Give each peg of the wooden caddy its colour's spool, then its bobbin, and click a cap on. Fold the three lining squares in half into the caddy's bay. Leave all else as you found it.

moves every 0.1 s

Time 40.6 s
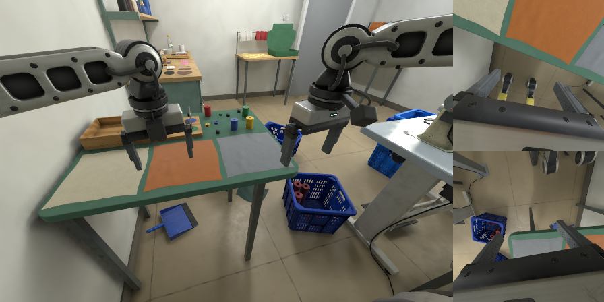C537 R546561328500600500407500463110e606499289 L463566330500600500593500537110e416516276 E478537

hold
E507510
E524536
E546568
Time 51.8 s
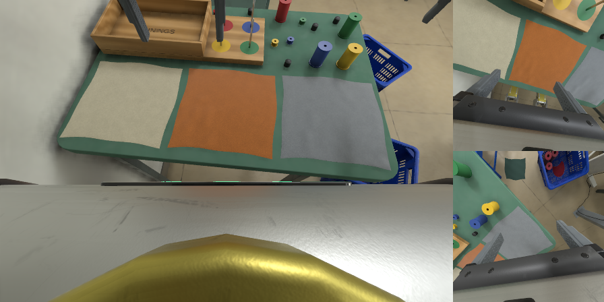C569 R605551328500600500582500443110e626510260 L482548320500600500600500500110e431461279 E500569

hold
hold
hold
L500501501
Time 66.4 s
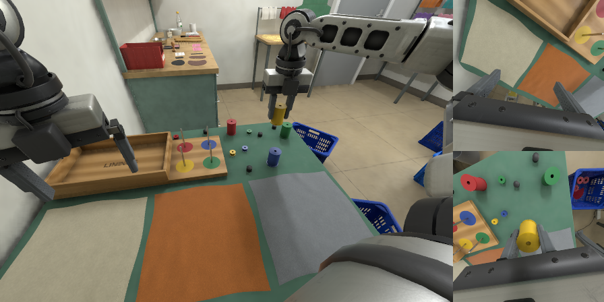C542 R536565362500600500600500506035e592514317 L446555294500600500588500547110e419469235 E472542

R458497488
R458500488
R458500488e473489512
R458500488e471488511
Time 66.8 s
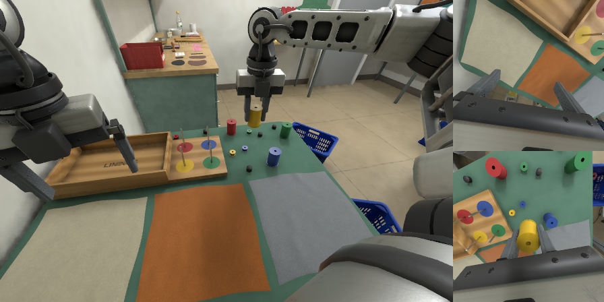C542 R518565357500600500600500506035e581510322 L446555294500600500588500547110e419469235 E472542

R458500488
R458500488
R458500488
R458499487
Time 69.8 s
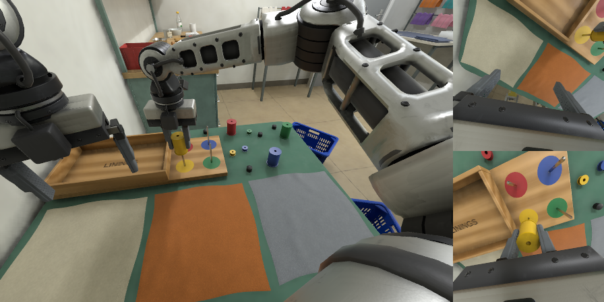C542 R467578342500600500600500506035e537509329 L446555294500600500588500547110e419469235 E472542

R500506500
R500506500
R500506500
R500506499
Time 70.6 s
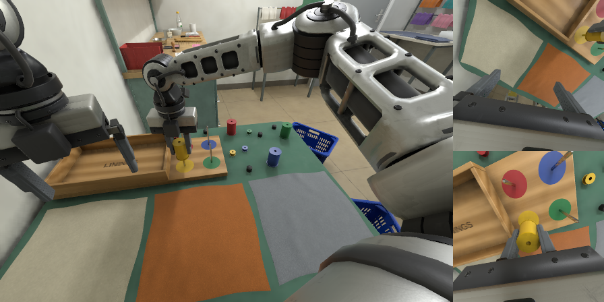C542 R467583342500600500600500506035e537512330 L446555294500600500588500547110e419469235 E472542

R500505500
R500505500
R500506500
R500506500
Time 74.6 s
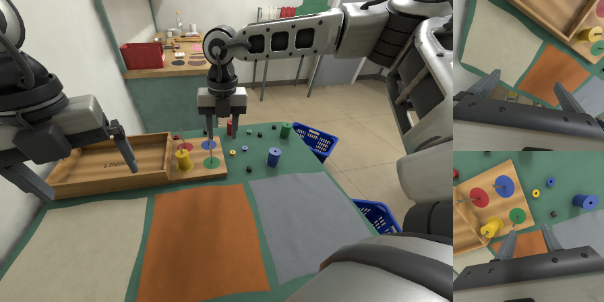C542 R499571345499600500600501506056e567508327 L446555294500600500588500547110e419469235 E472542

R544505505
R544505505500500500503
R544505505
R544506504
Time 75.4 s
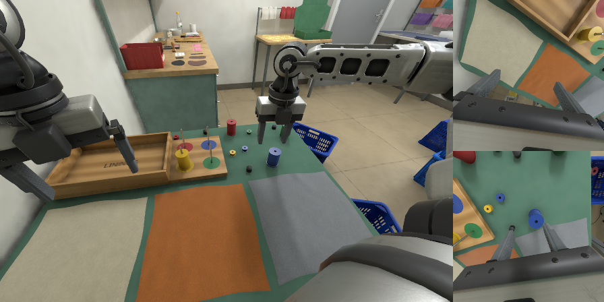C542 R534579349499600500600501506059e596519314 L446555294500600500588500547110e419469235 E472542

R515515501
R510510501500500500497
R505505501
hold
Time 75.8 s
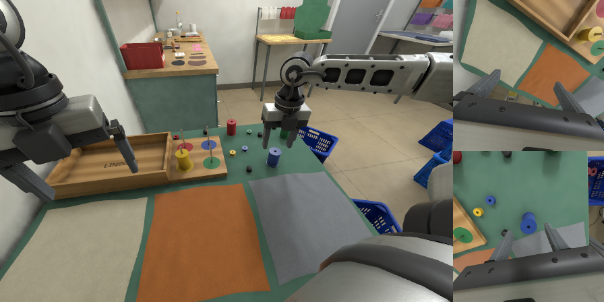C542 R538583349500600500600500506064e599522312 L446555294500600500588500547110e419469235 E472542

hold
hold
hold
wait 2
R500503500e499496500
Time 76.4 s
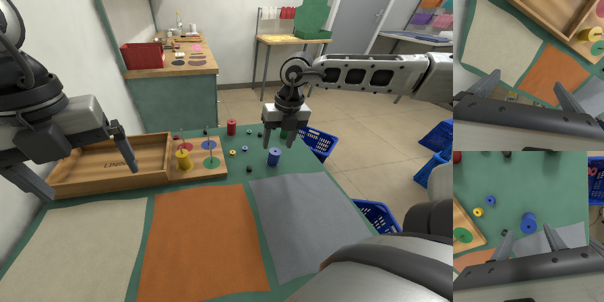C542 R538583349500600500600500506061e599522312 L446555294500600500588500547110e419469235 E472542

R500507500
R500511500
R500516500
R500520500
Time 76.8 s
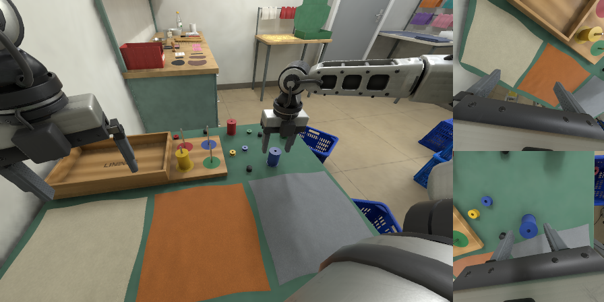C542 R538587349500600500600500506061e599521312 L446555294500600500588500547110e419469235 E472542

R500521500
R500518500
R500515500
R500511500
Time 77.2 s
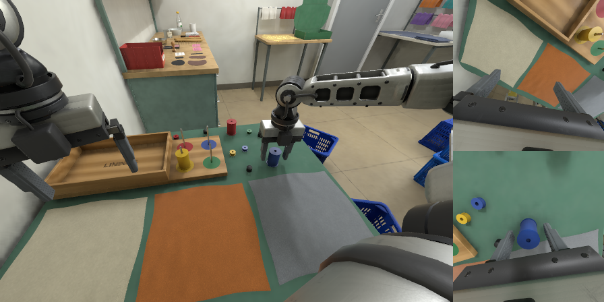C542 R538596349500600500600500506061e598523313 L446555294500600500588500547110e419469235 E472542

R500507500
R500503500
hold
hold
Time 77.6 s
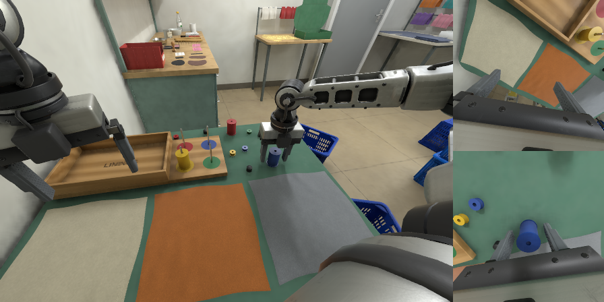C542 R538597349500600500600500506061e598523314 L446555294500600500588500547110e419469235 E472542

R500500500500500500467
hold
hold
hold
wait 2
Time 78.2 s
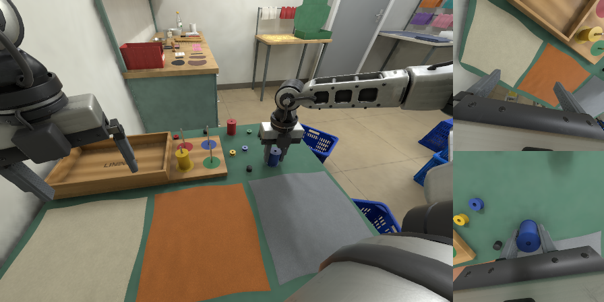C542 R538597349500600500600500506037e598523314 L446555294500600500588500547110e419469235 E472542

R500494500
R500487500
R500477500
R498468501
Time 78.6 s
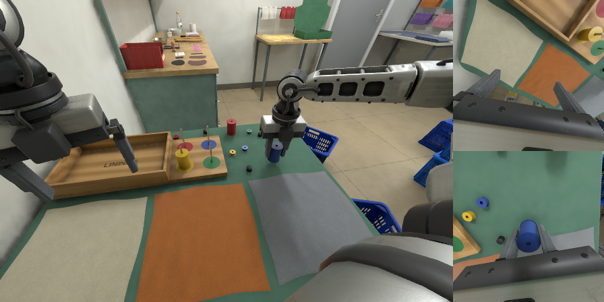C542 R538590349500600500600500506037e599523313 L446555294500600500588500547110e419469235 E472542

R493464503
R487464505
R479466507
R474469509
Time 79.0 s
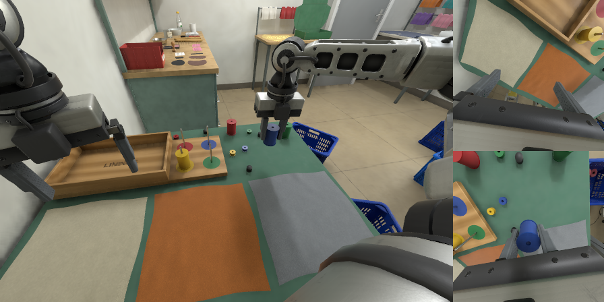C542 R531575352500600500600500506037e595518315 L446555294500600500588500547110e419469235 E472542

R471471510
R470474510
R467481511
R463490513
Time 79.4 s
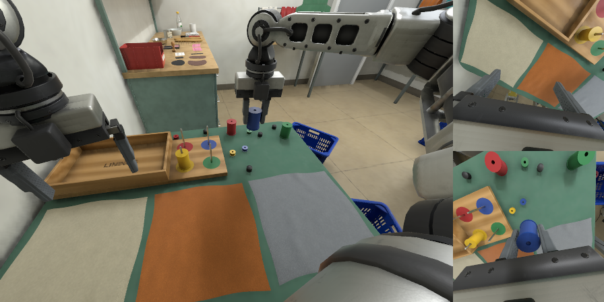C542 R519565356500600500600500506037e583511322 L446555294500600500588500547110e419469235 E472542

R461496514
R460499514e460491513
R460500514
R460500514
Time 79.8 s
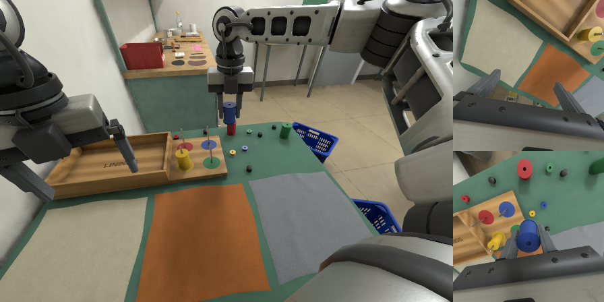C542 R500565362500600500600500506037e565508328 L446555294500600500588500547110e419469235 E472542

R460502514
R462505513
R472510510
R482514507
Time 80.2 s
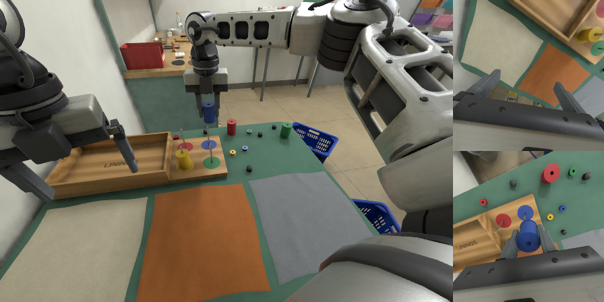C542 R486568367500600500600500506037e548510330 L446555294500600500588500547110e420469235 E472542

R491514504
R497511501
R500506500
hold
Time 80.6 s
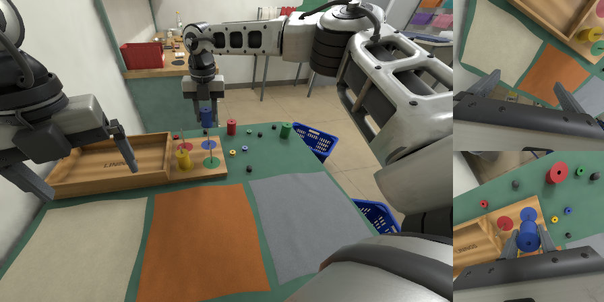C542 R484572368500600500600500506037e546512331 L446555294500600500588500547110e419469235 E472542

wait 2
R500501500
R500502500
R500504500
R500505500
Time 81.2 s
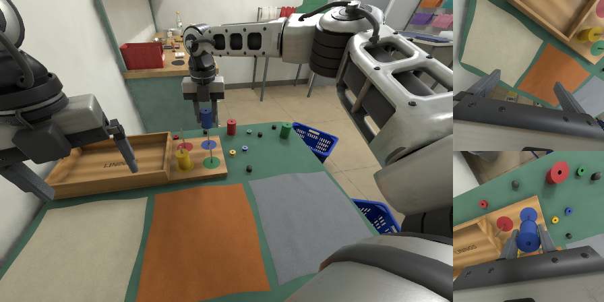C542 R484573368500600500600500506037e546512331 L446555294500600500588500547110e419469235 E472542

R500506500
R500506500
R500506500
R500506500
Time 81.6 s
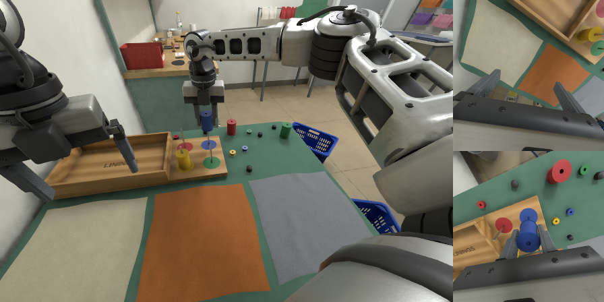C542 R484575368500600500600500506037e546513331 L446555294500600500588500547110e419469235 E472542

R500506500
R500505500
R500505500
R500506500
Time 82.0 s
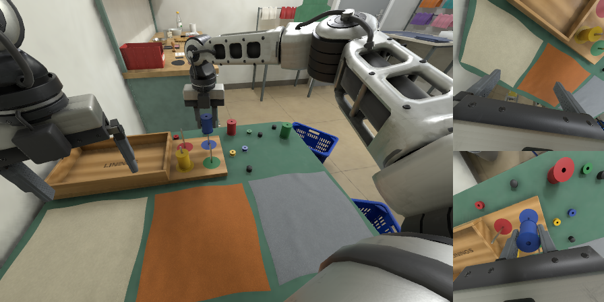C542 R484578368500600500600500506037e546515331 L446555294500600500588500547110e419469235 E472542

R500506500
R500506500
R500506500
R500506500
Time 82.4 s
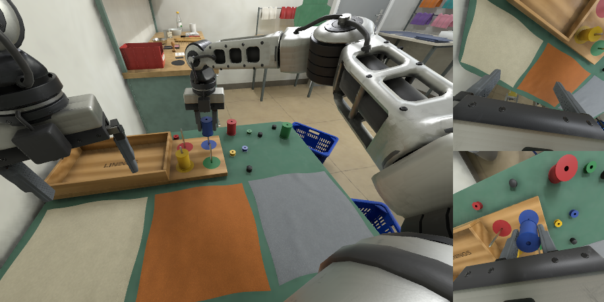C542 R484580368500600500600500506037e546516332 L446555294500600500588500547110e419469235 E472542

R500505500
R500505500
R500505500
R500506500
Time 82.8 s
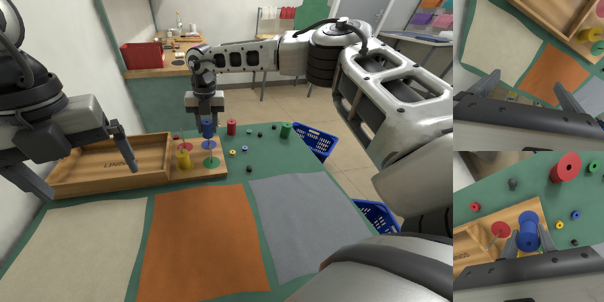C542 R484583368500600500600500506037e546517332 L446555294500600500588500547110e419469235 E472542

R500506500
R500506500
R500506500
R500506500
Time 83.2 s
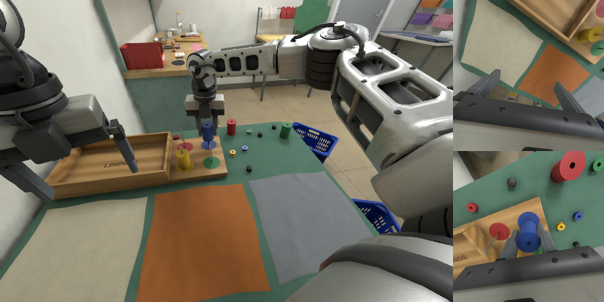C542 R484585368500600500600500506037e545518332 L446555294500600500588500547110e419469235 E472542

R500505500
R500505500
R500506500
R500506500
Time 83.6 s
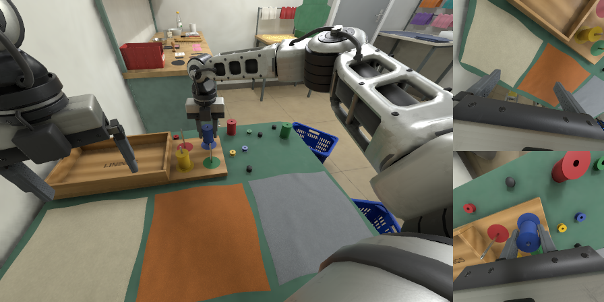C542 R484588368500600500600500506037e545519332 L446555294500600500588500547110e419469235 E472542

R500506500
R500505500
R500505500
R500505500
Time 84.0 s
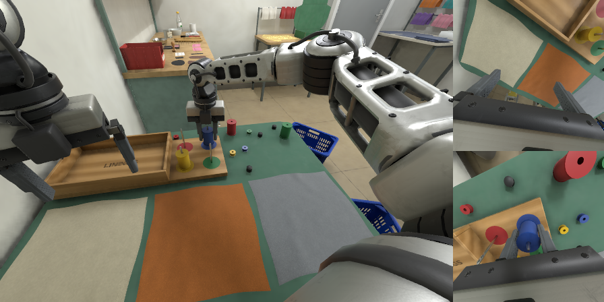C542 R484591368500600500600500506037e545520332 L446555294500600500588500547110e419469235 E472542

R500506500
R500505500
R500504500
hold
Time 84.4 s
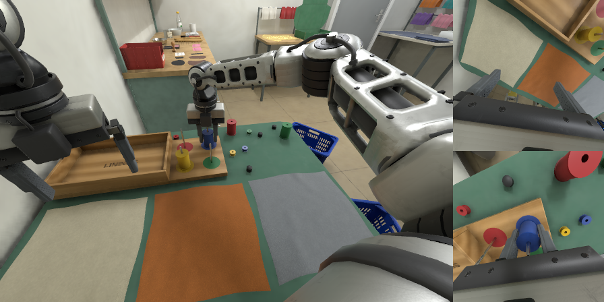C542 R484593368500600500600500506037e545522332 L446555294500600500588500547110e419469235 E472542

hold
hold
R500500500500500500514
R500500500500500500510
hold
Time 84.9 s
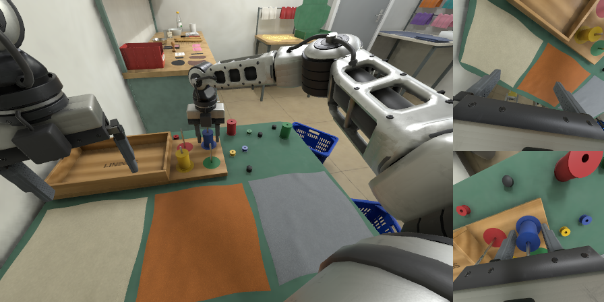C542 R484593368500600500600500506047e545522332 L446555294500600500588500547110e419469235 E472542

hold
hold
hold
R500494500
R500486500
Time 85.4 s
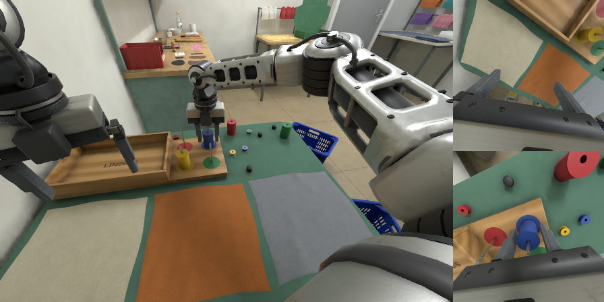C542 R484591368500600500600500506047e545521332 L446555294500600500588500547110e419469235 E472542

R500474500
R500465500
R501460500e501479496
R505460501
